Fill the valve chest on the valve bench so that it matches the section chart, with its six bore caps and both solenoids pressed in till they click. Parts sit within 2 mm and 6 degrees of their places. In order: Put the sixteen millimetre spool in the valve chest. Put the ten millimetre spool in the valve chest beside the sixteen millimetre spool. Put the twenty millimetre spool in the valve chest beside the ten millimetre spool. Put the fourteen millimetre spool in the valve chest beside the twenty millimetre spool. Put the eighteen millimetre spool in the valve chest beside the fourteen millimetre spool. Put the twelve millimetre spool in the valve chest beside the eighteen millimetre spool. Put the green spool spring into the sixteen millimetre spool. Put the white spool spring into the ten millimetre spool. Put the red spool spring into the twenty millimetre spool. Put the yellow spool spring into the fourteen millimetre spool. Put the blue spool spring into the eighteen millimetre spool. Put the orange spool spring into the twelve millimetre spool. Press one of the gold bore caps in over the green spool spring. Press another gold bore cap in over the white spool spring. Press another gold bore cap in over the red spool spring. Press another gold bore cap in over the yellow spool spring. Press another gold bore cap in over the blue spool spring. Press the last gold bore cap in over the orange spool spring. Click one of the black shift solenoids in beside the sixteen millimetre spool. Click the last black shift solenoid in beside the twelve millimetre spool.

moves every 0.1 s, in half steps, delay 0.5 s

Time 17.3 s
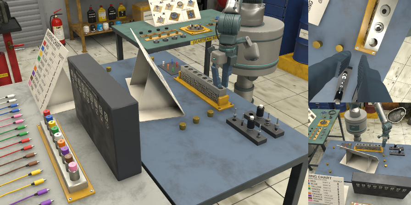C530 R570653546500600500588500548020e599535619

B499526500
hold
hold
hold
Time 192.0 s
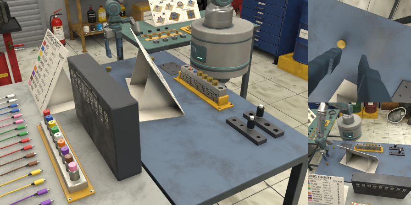C530 R447664657502600500588499548040e509529673

hold
hold
hold
R502498496
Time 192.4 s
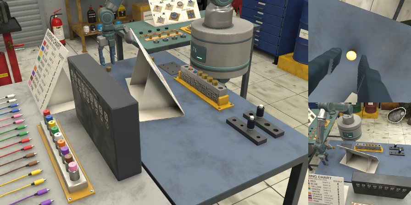C530 R440672655501600500588499548040e503538672

R504498495
hold
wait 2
R500506500
R497516499
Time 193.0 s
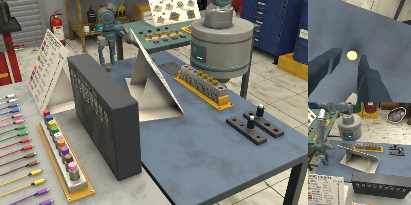C530 R440672655500600500588500548040e503538671

R499526498
R502528499
R502520499501500502500
R502508499
R501502497
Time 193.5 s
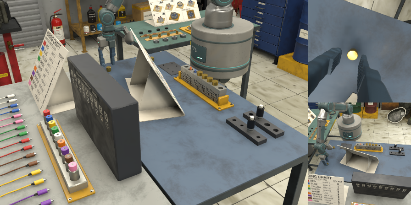C530 R440673655500600500588500548040e503539671

R499502498
hold
hold
R503496501500500500460
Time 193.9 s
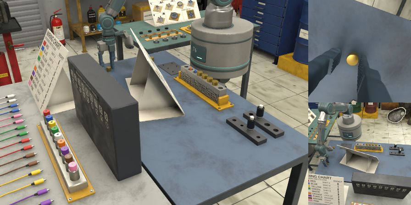C530 R439679655500600500588500548040e500543670

hold
hold
hold
R503496498
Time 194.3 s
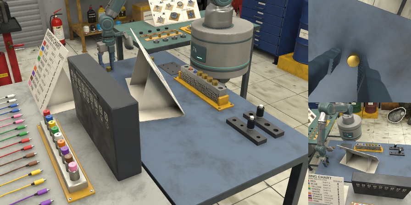C530 R439679654500600500588500548040e500544670

R503490498
R502484499
R503480501
R503482501
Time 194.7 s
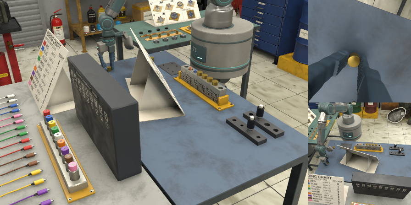C530 R439679654500600500588500548025e500544670

R503488501
R502494499
R502496499
hold
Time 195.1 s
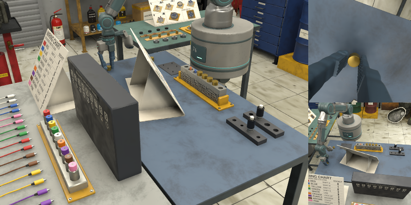C530 R439678654500600500588500548025e501543670

R504494500
R506482499
R512466500
R534444499
R562430499
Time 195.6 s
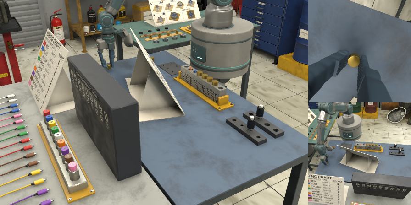C530 R439676654500600500588500548025e501541670

R580422498
R589424498
R590424492
R592424487
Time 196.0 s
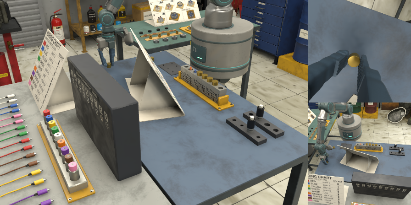C530 R440673654500600500588500548025e503538671

R589424479
R586424469
R581426461
R578428456
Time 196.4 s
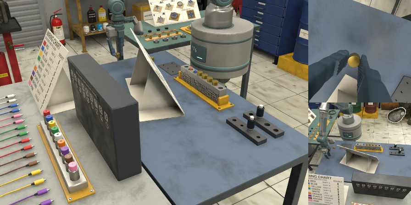C530 R454658654499600500588501548025e515522672

R569442459
R556458466
R542478474
R536492475
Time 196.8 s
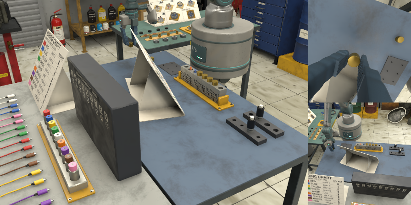C530 R473642650499600500588501548025e533507672

R546506472
R560514464499500498500
R577520454
R590524444
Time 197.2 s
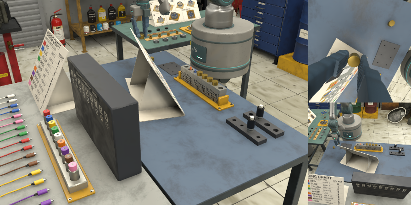C530 R487630642499600500588500547025e547499672

R595526441
R595526441499500498500
R596526443
R595526441
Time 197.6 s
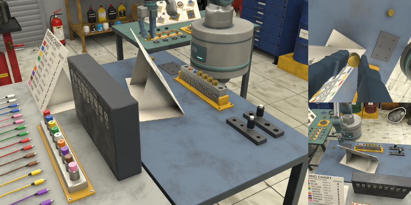C530 R496631635500600500588500547025e551497670

R595526441
R594528442
R591528446
R584524450
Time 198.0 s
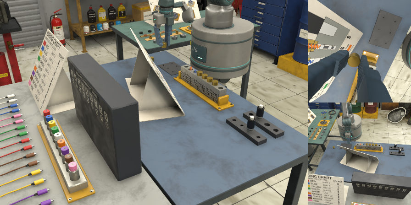C530 R516637623500600501588500547025e557497663

R563518462
R539514476
R517508490
R506502499499500498500
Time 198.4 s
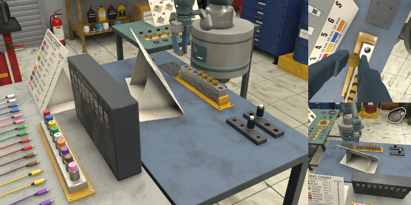C530 R536643610500600501588500547025e563499653

hold
hold
hold
hold
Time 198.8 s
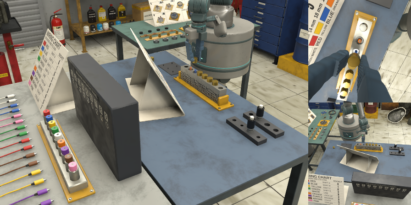C530 R549648602501600500588499547025e568501646

R499498505
hold
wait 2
R502510503
R502524503
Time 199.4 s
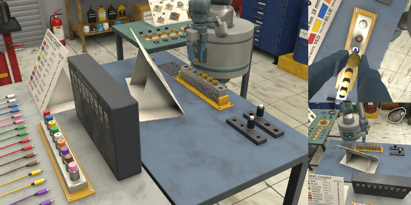C530 R550648601501600500588499547025e568502645

R500532504499500498500
R500534504
R500528504
R502522503
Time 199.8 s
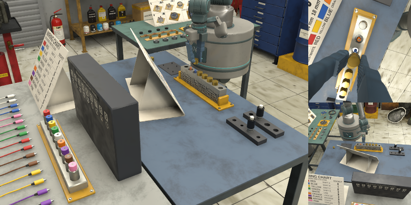C530 R550649602501600500588499547025e568502645

R502516503
R501514502
R501512502
R500512504
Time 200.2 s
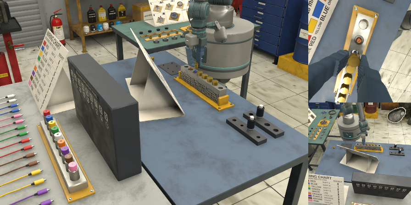C530 R550655602502600500588498547025e565505640

R500512504
R500510504
R500510504
hold
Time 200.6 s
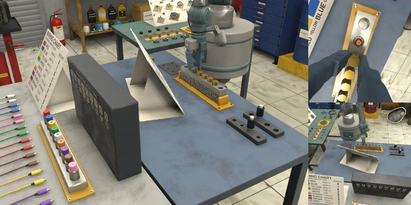C530 R550659602502600500588498548025e564508637

hold
R501502506
R501496506
R501494506
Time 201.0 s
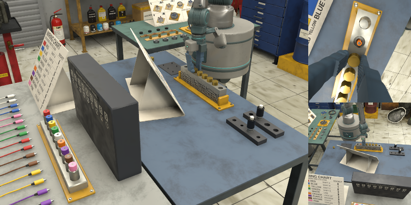C530 R550661602502600499588499548025e563509635

hold
hold
R500496504
R500500504502500499515
hold
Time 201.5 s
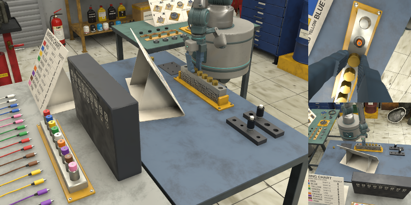C530 R550661602502600499588499548024e563509635

hold
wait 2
R505498504
R507496505
R506494506
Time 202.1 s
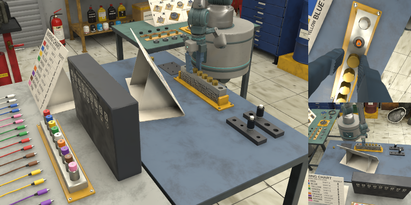C530 R550662602502600500588498548039e563509635

R503490505
R500480504
R500472504
R496470509
R492474518
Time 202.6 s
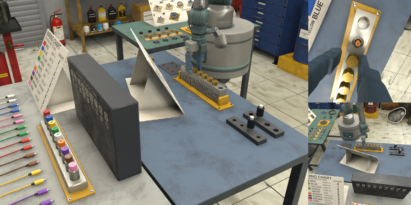C530 R550662602502600500588498548040e563509635

R480486537
R469498555
R456508573
R450512586
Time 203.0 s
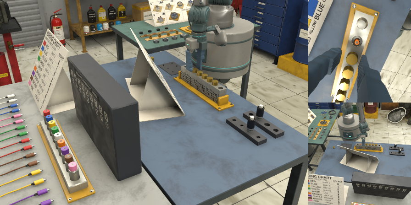C530 R551658603502600500588498548040e564507638

R447512592499500503500
R447512592
R447514592
R447516592
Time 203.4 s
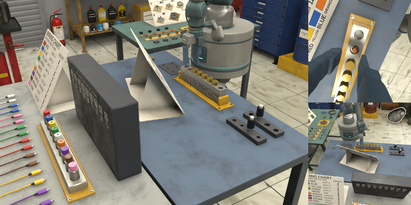C530 R546655609503600500588498548040e562504643

R447516592
R447514592
R446514591
R446516591
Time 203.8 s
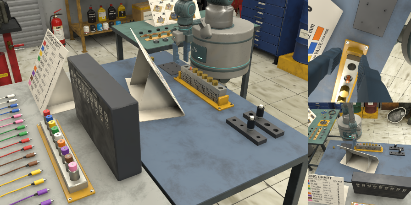C530 R535658627502600499588499548040e553504651

R446516591
R446516591
R446514591502500503500
R447516590
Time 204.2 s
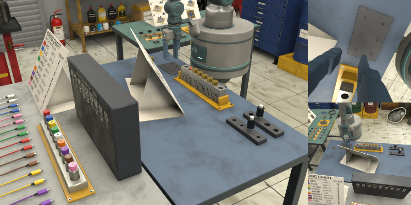C530 R523662647502600499588499548040e541505660

R449516584
R454518577
R467518556
R483518530
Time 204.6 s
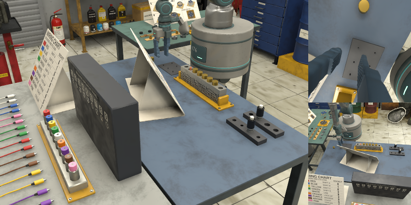C530 R511665665502600499588499548040e530508673

R494510510
hold
hold
hold
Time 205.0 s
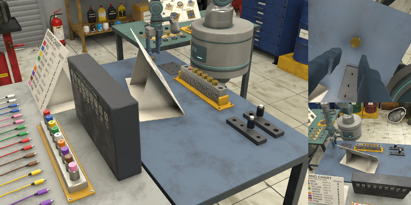C530 R501669681501600499588500548040e522513686

hold
hold
R502498496
hold
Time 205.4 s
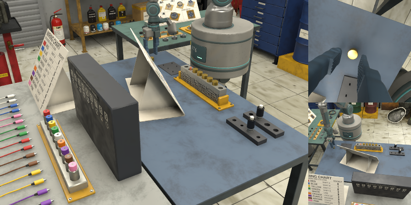C530 R498672687501600500588499548040e519515689

hold
hold
R499506503
R498514504
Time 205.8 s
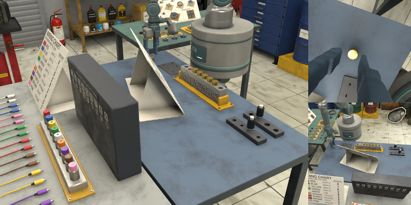C530 R498672687500600500588499548040e519515689

R498526501
R502532499
R502526499
R502512499
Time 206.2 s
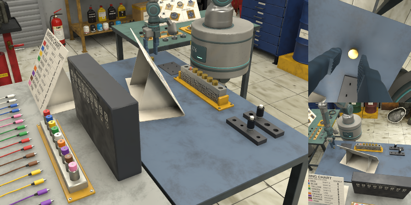C530 R498672687500600500588499548040e519515688

R502504499
R501502497
hold
hold
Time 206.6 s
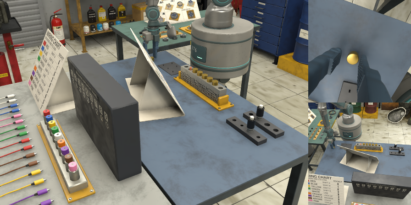C530 R497677688501600500588499548040e514520689

hold
R503498501498500501460
hold
hold
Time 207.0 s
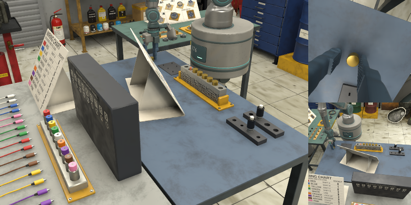C530 R497680687500600500588499548040e512522688

hold
hold
hold
R502494499
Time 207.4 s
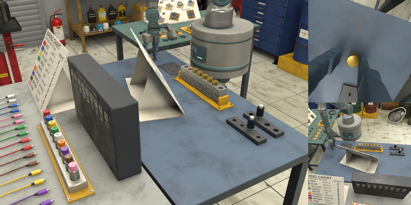C530 R497680687500600500588500548037e512522688

R502488499
R502482499
R504480500
R504484500
R502492499
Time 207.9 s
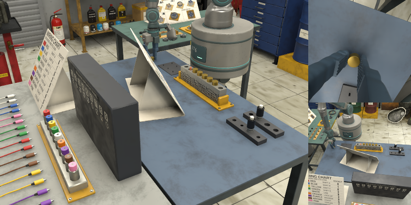C530 R497680687500600500588500548024e512522689

hold
hold
hold
R505482497
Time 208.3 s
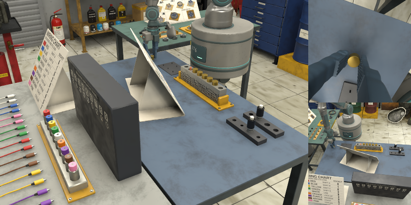C530 R497677687500600500588500548024e514519689

R508468491
R519460473
R532462452
R545464429502500499500
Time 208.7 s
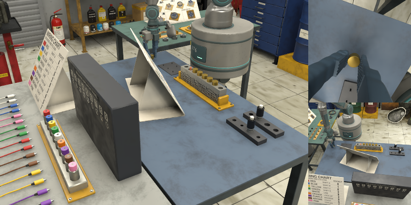C530 R496676687500600500588500548024e515519689

R554468414
R560470408
R560470408
R560470408
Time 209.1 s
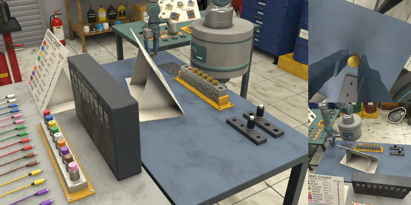C530 R498671685500600500588500548024e519514687

R560472408
R558472407
R558470407
R558470407
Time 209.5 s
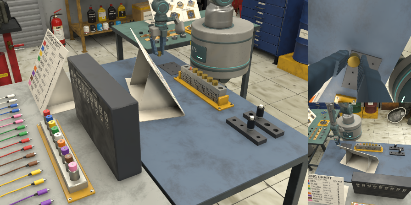C530 R509665668500600501588499548024e530508674

R560472408498500497500
R558472407
R558472407
R555472411
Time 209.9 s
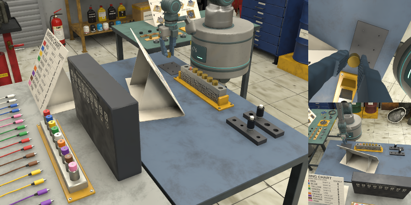C530 R521659648500600501588500548024e543503662

R551474420
R539482439
R524490461
R511496482
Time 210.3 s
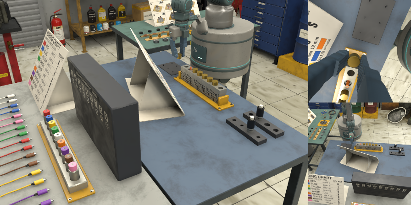C530 R533653629501600501588499547024e556501655

hold
hold
hold
hold
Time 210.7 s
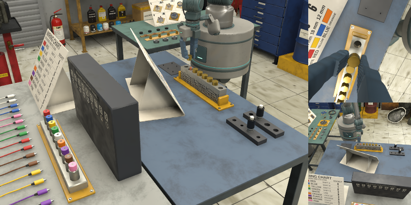C530 R544649612501600501588499548024e565500650

hold
R500498504
hold
R500498504
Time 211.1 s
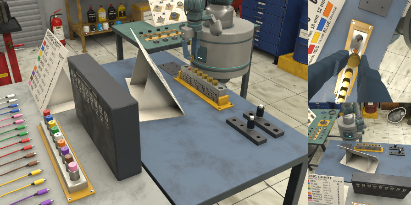C530 R545648610502600500588498548024e565500649

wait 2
R500510504
R500524504501500497500
R500534504
R499536503
R502528503
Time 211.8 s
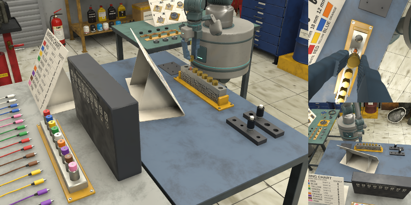C530 R545648610502600500588498548024e565500649

R502520503498500501500
R502516503
R499514503
R499512503
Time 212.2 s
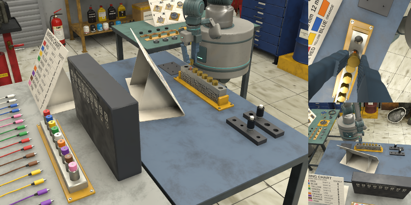C530 R545654610503600501588497548024e562503646

R501512502
R502516503
R500512504
R500510504
